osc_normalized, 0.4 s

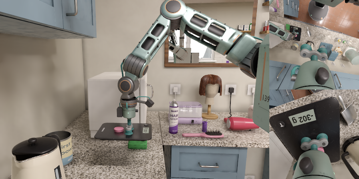R 530 -270 163, 0 0 -100, 1 100 0, 0. L 388 -19 751, 0 0 -100, 0 100 0, 40. Camera 446 501 474, 8 -98 -18, -100 -8 -1

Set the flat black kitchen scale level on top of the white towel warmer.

[0.022, -0.078, 0.183, 0.000, 0.000, 0.000, 1.00, 0.000, 0.000, 0.000, 0.000, 0.000, 0.000, -1.00]
